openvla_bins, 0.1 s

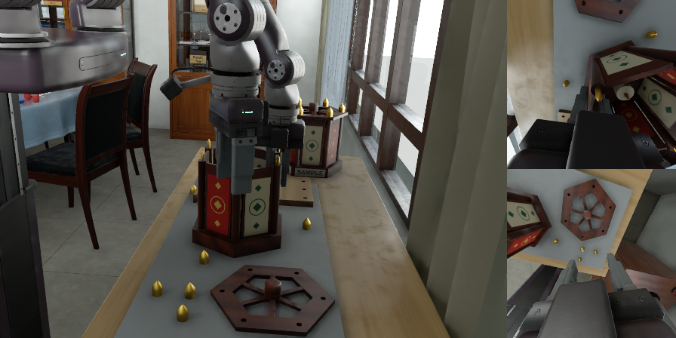R -30 12 689, -4 94 33, 37 32 -87, 58. L 48 20 963, -5 95 32, -100 -7 4, 18. Base. Camera 471, 4 -94 -32

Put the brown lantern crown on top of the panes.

132 137 133 128 130 129 140 128 117 124 128 128 128 50 128 128 128
